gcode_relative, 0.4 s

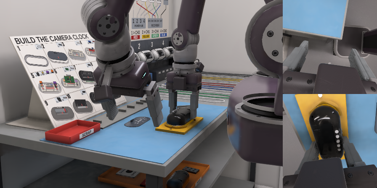R 325 -290 816, 0 0 -100, 99 -11 0, 55. L 336 77 900, -5 -50 -87, -99 11 -1, 94. Base. Camera 71 734 1089, 35 -92 -20, -93 -35 0

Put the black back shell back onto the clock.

T1 G91 G1 X-0.1 Y0.2 Z-4.4 A0.0 B0.0 C0.0 S47.1
